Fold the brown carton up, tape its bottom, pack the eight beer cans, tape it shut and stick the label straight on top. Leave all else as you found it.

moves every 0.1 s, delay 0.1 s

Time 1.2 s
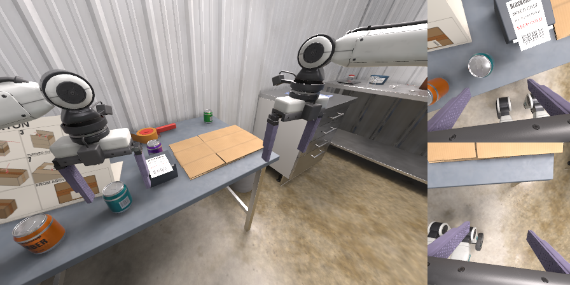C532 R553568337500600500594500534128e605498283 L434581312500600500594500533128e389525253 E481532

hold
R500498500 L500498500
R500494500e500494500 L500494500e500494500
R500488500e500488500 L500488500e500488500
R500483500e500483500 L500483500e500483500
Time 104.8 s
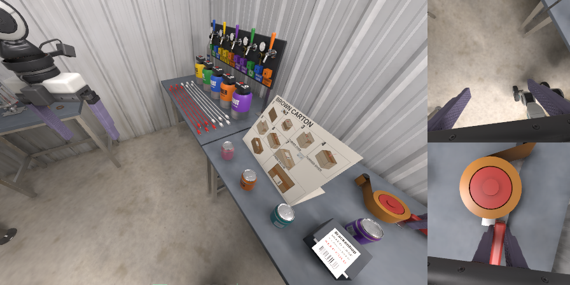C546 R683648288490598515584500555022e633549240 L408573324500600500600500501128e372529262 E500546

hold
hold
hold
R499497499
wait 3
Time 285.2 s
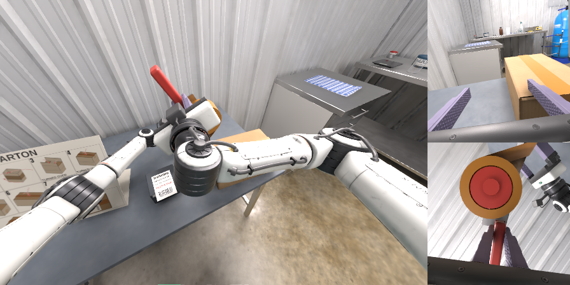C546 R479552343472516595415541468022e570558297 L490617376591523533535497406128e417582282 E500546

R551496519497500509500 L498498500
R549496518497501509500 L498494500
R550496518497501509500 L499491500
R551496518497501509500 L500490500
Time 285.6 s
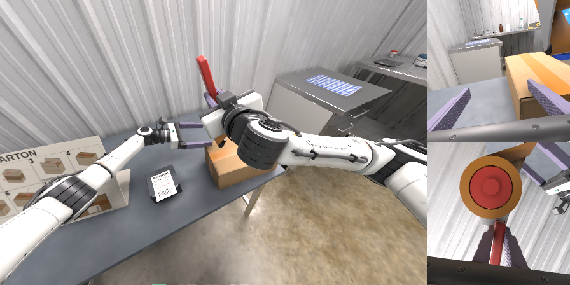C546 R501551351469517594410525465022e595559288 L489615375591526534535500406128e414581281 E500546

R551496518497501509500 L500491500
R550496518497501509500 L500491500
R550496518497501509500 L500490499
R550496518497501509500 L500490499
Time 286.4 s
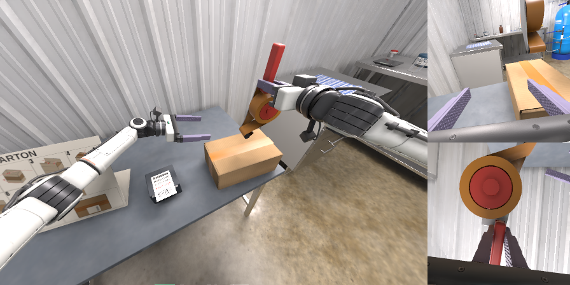C546 R540548363478520595403484481022e620556266 L484600374590526534536500407128e403577278 E500546

R518498490490527526500 L468453487498499501500e462477489
R520498489490527527500 L466458485494496503500e460474484
R519499488489527527500 L463465481491492506500e457468479
R515500487489527527500 L457477476485487510500
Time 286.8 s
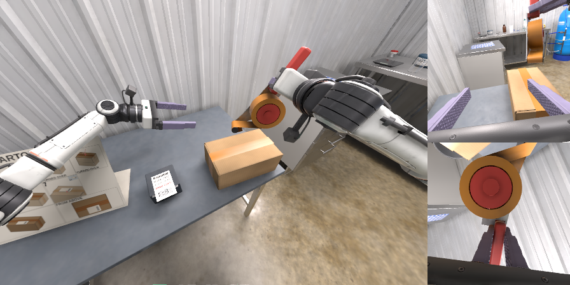C546 R549548358506533594418448524022e609560277 L469582367586534538542495410128e385565271 E500546

R513501487490527526500e470500526 L455486474480483513500
R509503487491525523500e472498523 L460493475480483513500
R504503488492521520500e484481518 L467497478482485512500
R499504489492520519500e503452512 L468499479483486512500
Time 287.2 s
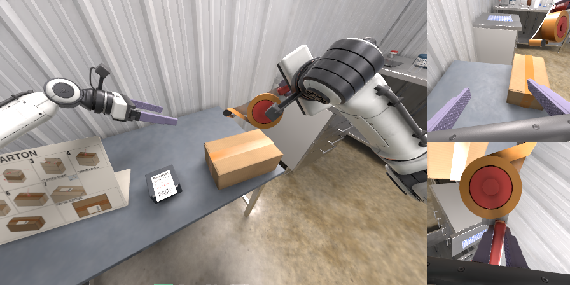C546 R553550353525553581458430558022e599556286 L450577355564563544568481429128e372549261 E500546

R498507487491523521500e509433507 L463499475481484513500
R497509483490527525500e504439503 L458498471479481514500e496488495
R490512481489529527500e496455503 L455497469477479516500e499481500
R484514481489530527500e489468505 L454497468476479516500
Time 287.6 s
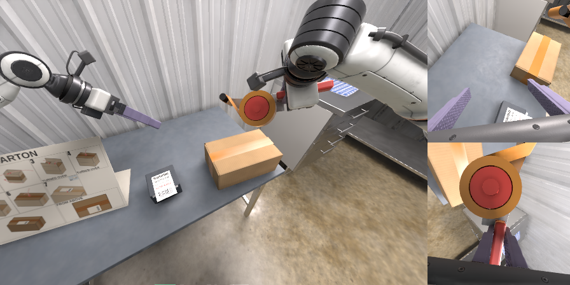C546 R551554347531572563504433574022e599532289 L434577345540584537586480454128e370541258 E500546

R478516481489530527500e488479505 L454494467476479516500
R473517480490530527500e490482503 L455495465475479517500
R470517480490531527500e495483500 L455494465476479517500
R470517480490531527500e501482496 L458493466477481515500
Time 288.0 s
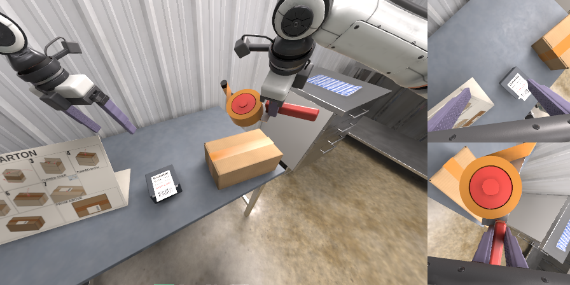C546 R539563337520592533566462565022e594523291 L412574328506599509600495494128e371533261 E500546

R469517480489531527500e506487494 L475495478485489509500
R473515481490529526500e510502495 L493498492494496504500
R495510483493521520500e525512488
R523506484496512513500e539514478 L501500500
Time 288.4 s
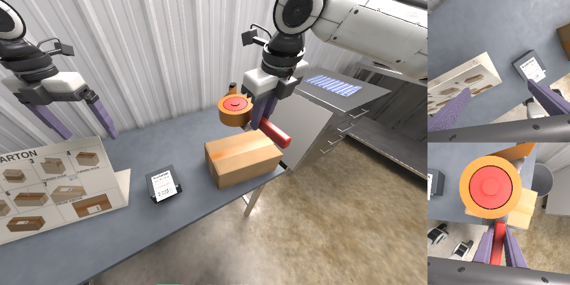C546 R533569329498599517592495539022e598521288 L408573324500600500600500501128e373531263 E500546

R547502485498504507500e548512467
R561500485500498502500e548510460
R566499485501496500500e545511455
R566498485501496499500e540509452
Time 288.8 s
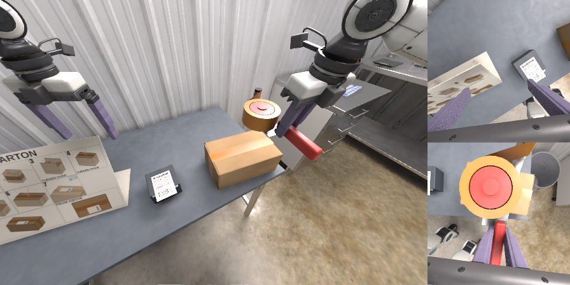C546 R556569324493599516592500540022e618526272 L408573324500600500600500501128e373531263 E500546

R566498485500497499500
R566498485500497500500
R567499486501496500500
R567499486501496500500
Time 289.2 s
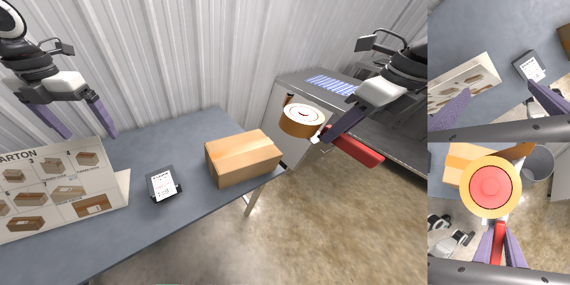C546 R585569317493599515589500545022e631531251 L408573324500600500600500501128e373531263 E500546

R566499485501497499500
R566498485501497499500 L500500500
R566498486501497500500
R566499486501497500500
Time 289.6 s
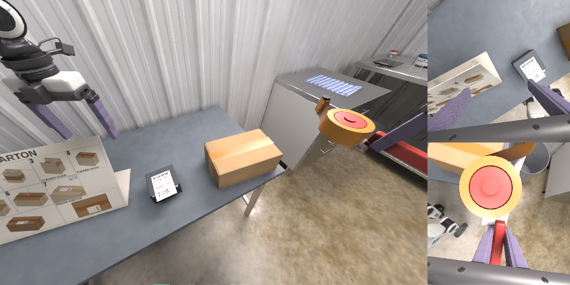C546 R617569310492599515586500551022e635534234 L408573324500600500600500501128e373531263 E500546

R566499486501496500500
R566498486501496500500
R566498486501497499500
R566499486501497499500
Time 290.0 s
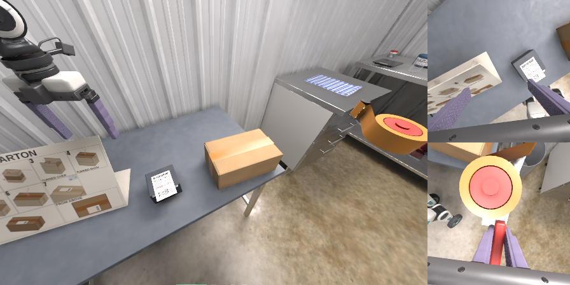C546 R643569304491599514583500555022e636534228 L408573324500600500600500501128e373531263 E500546

R565501486501496499500
R563507487501496500500
R556522489500497500500
R545540492500498499500
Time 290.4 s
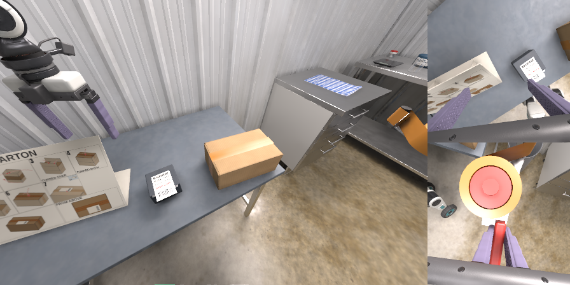C546 R672576298489599514580500560022e636534232 L408573324500600500600500501128e373531263 E500546

R528555496
R512563499
R502566500
R498562501
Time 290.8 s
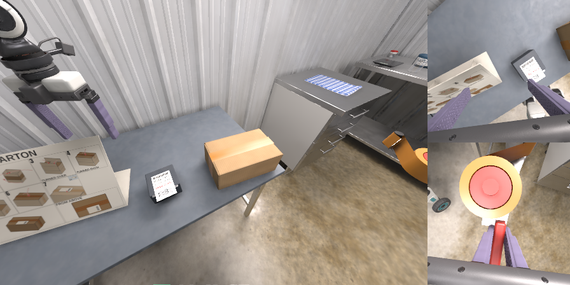C546 R678600297491599513580499560022e636536230 L408573324500600500600500501128e373531263 E500546

R498539501
R498513501
hold
hold
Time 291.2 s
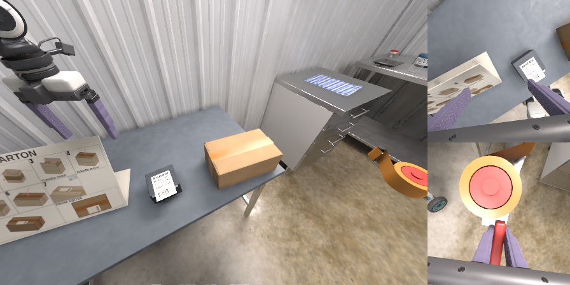C546 R678611297491599514580499560022e636537230 L408573324500600500600500501128e373531263 E500546

hold
R499499501
R498498501501499502500
hold
hold
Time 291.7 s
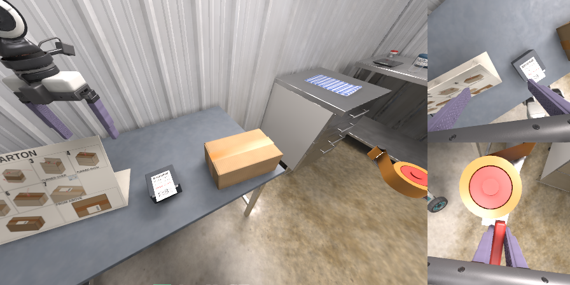C546 R678611297490599514579499561022e636538230 L408573324500600500600500501128e373531263 E500546

R499498500
hold
hold
B504500505
B515500519
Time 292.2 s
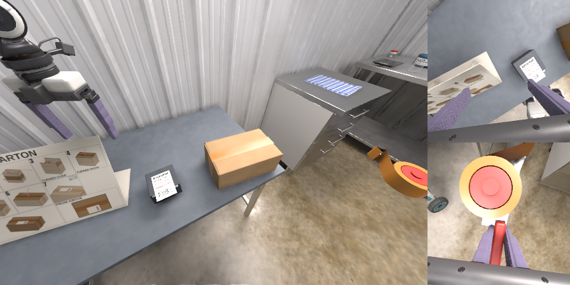C546 R678610297490599514579499561022e636538231 L408572324500600500600500501128e372531264 E500546

R498499502 B528501536
R497499505 L498502502 B536502547
R498498504500500501500 B535501545
R499497500 B525501532
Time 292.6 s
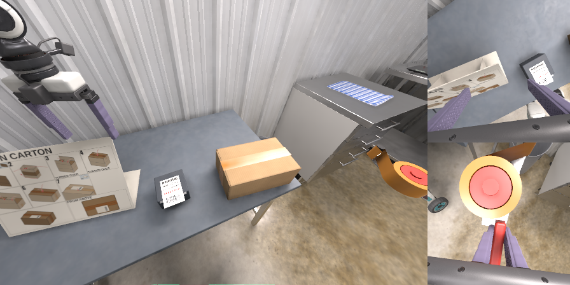C546 R677610297490599513579500561022e636538230 L408573324500600500600500501128e373531262 E500546

B510500514
R502498495 L501498498 B500500506
B497500509
L500500500 B498500518
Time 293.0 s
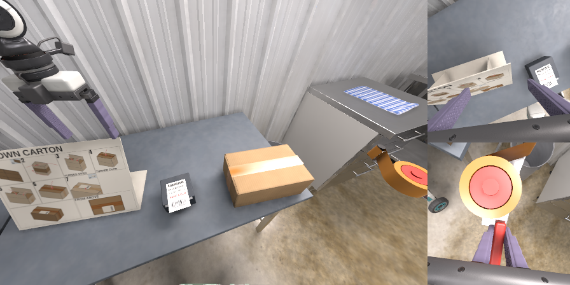C546 R678610297489598514579500561022e636538231 L408572324500600500600500501128e372531264 E500546

R497498502 L498502501 B500500527
B501500535
R499498501 L499500499 B500500542
B500500549
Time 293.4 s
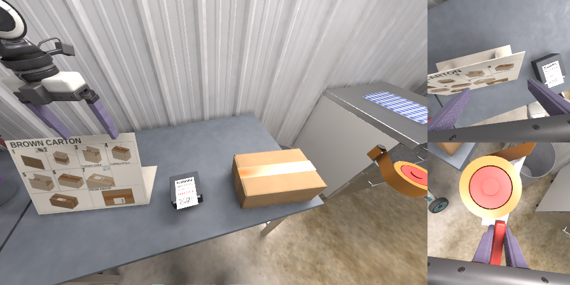C546 R677610297489598514579500561022e636538228 L407573324500600500600500501128e373531265 E500546

B500500555
R499498501 B500500560
B500500565
L499500499 B500500570
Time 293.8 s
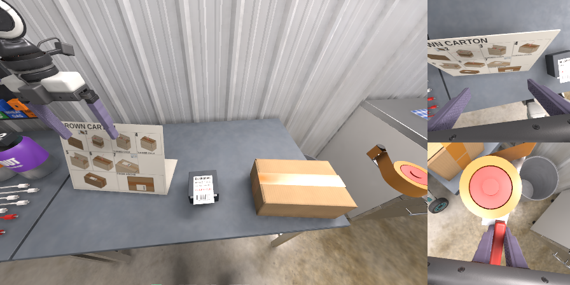C546 R677610298489598514579500561022e636538231 L407573324500600500600500501128e372531263 E500546

R499498500 B500500574
B499500577
B499500580
R499498500 B500500582
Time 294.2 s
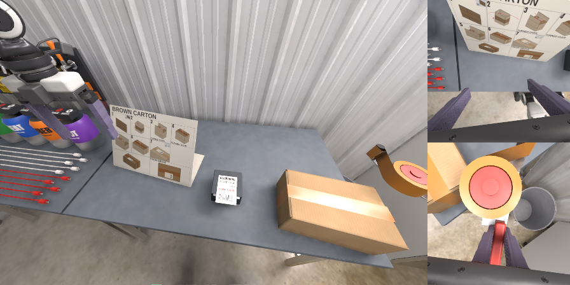C546 R677610298489599514579500561022e636538231 L407573324500600500600500501128e372531263 E500546

B500500583
B500500583
B500500582
B499500581
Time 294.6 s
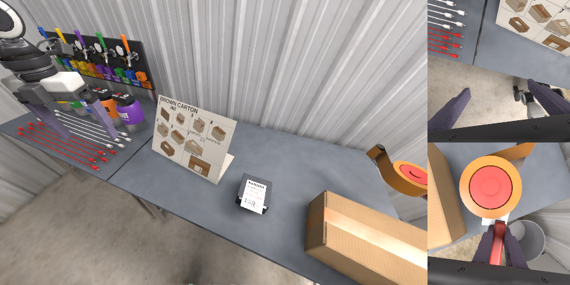C546 R677610298490599514579500561022e637538227 L407573324500600500600500501128e374532267 E500546

B499500580
R499498500501499500500 B500500577
B500500574
R500498500 B500500570
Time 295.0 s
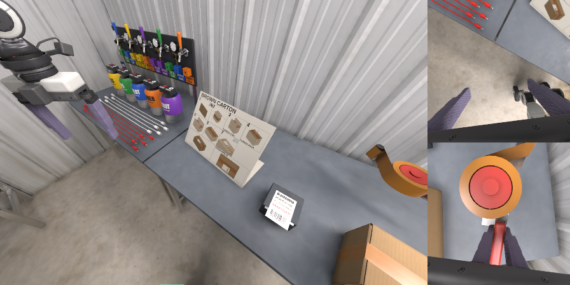C546 R677610298490599513579500561022e636538231 L407573324500600500600500501128e372531263 E500546

B500500565
R500498499 B500500560
B499500554
B499500548
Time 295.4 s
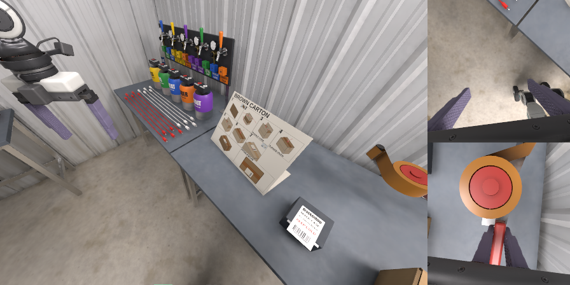C546 R677610298490599513579500562022e636538231 L407573324500600500600500501128e372531263 E500546

B500500541
R500499499 L500500500 B500500534
L501500501 B500500527
R500498499501501502500 B500500520
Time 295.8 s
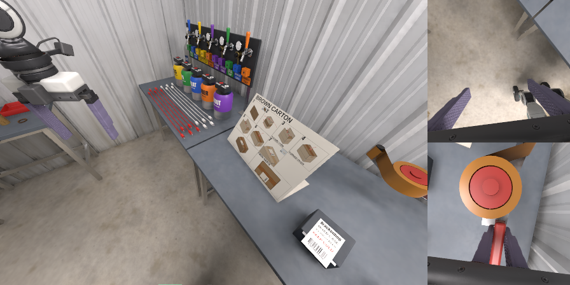C546 R677610297490599513579499562022e636538230 L408573324500600500600500501128e372531263 E500546

R500498499 B500500512
R500498499 L500500500
hold
hold
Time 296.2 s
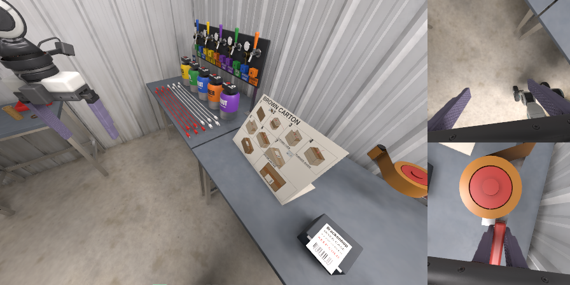C546 R677610297489598514579500561022e636538231 L408573324500600500600500501128e372531263 E500546

L500500500
hold
hold
R500501500
R498516502
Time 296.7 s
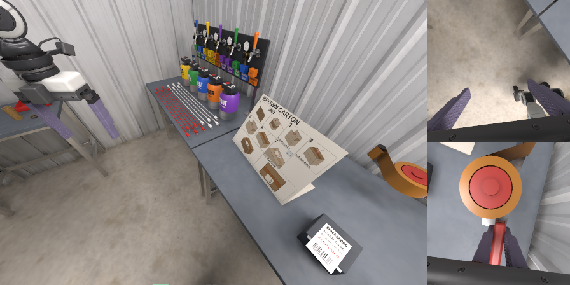C546 R678611297489598514579500561022e636538231 L408573324500600500600500501128e373531263 E500546

R497533504
R497543504500499501500
R499544502
R500545500
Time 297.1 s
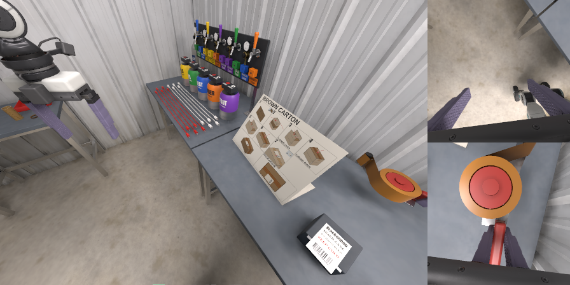C546 R677631298489598513579501561022e635542236 L408573324500600500600500501128e373531263 E500546

R500543499501500500500
R500533499
R499522500
R499515500
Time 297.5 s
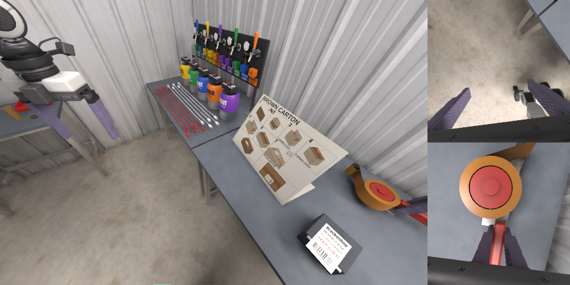C546 R677644298489598514579500561022e633549242 L408573324500600500600500501128e373531263 E500546

R499512500
R500506500
hold
hold
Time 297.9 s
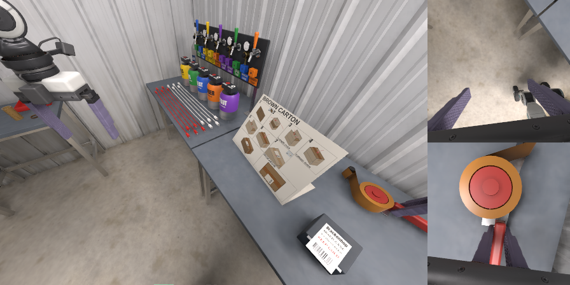C546 R677648298489598514579500561022e632552244 L408573324500600500600500501128e373531263 E500546

hold
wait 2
R499498498
hold
hold
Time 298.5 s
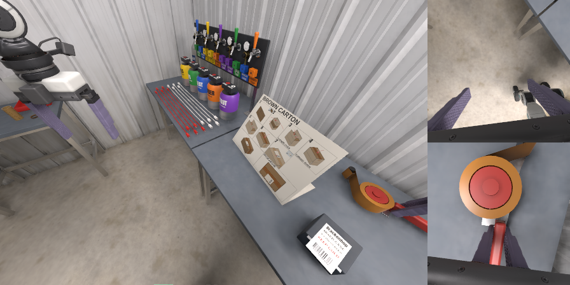C546 R677648298489599514579500561022e632551243 L408573324500600500600500501128e373531263 E500546

hold
R499499500500500500538
hold
hold
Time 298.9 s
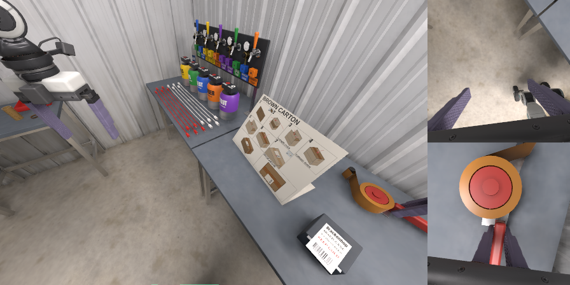C546 R677648298490599513579500561022e632551243 L408573324500600500600500501128e373531263 E500546

hold
hold
hold
hold
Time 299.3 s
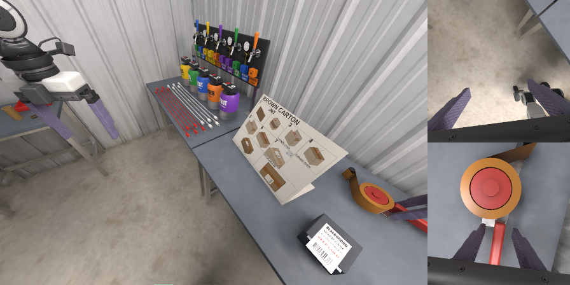C546 R677647298490599514579500561060e633551243 L408573324500600500600500501128e373531263 E500546

hold
R500500500
hold
R499497500
R495475502499503500500
R490449504498506500500
